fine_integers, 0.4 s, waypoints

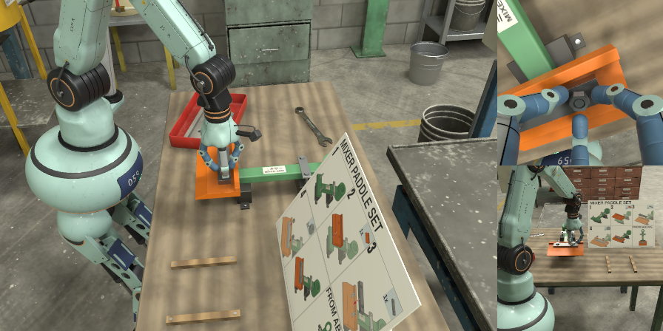R 392 -100 123, 1 0 -100, -60 -80 -1, 29, tips 0 -22 147, 19 11 146, -20 11 146. Base. Camera 683 -880 783, -22 75 -62, 97 24 -4
39156,-9999,12309,-29770,9840,-60,2866,0,-2220,14661,1944,1073,14624,-1964,1115,14606,0,0,0

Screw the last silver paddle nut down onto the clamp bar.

39148,-10006,12300,-31173,-3191,-151,2955,0,-2272,14663,1967,1079,14620,-2004,1094,14611,1,0,0
